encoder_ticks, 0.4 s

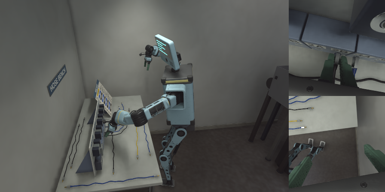R joints 140 73 -98 115 -69 104 -161, 356 -365 428, 14 7 -99, 44 -90 0, 110. L joints 92 56 -111 96 -133 54 -99, 540 391 70, 48 19 -86, 35 -94 -1, 14. Torso joints 507. Base. Camera -15 1429 1085, 19 -85 -49, -98 -22 1
3640,2877,936,3356,1267,3230,215,110,3098,2687,785,3139,534,2663,927,14,507,0,0,2048

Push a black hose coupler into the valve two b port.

3640,2877,936,3356,1266,3230,215,110,3098,2689,785,3144,531,2665,930,24,507,0,0,2048
